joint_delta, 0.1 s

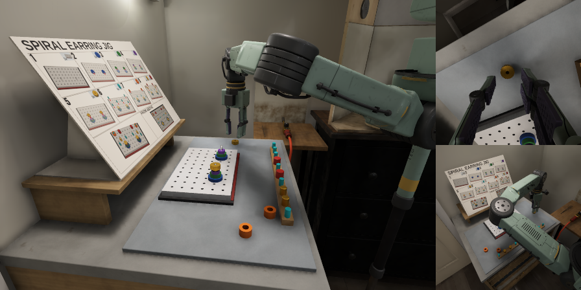R joints -25 110 88 102 70 88 39, 661 -229 65, 0 1 -100, -90 44 1, 40. Torso joints 618. Base. Camera 601 588 345, 14 -91 -38, -99 -14 -1

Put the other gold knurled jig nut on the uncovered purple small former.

R504495513507508480449500 B500500500
